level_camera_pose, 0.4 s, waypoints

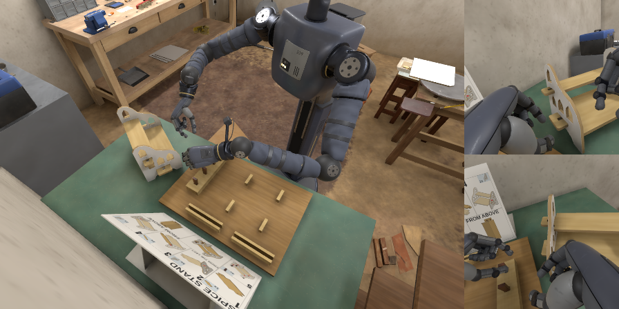R -178 661 655, 42 72 -55, -89 19 -42, 11, tips 15 28 124, 15 65 125, 6 44 74, -9 40 66, -22 39 59. L -167 688 551, -51 79 36, 85 38 36, 11, tips 15 -29 124, 15 -65 125, 7 -44 74, -10 -40 66, -21 -39 59. Base. Camera 1653, -1 77 63, 100 1 0
R455665414542572445411519458011t500500500i500500500m500500500r500500500l500500500 L458672388449579536585538536011t500500500i500500500m500500500r500500500l500500500 B500500500

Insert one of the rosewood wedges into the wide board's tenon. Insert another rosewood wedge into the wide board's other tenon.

R467675416563561452436506424011i499501500 L467676385439566543570519569011
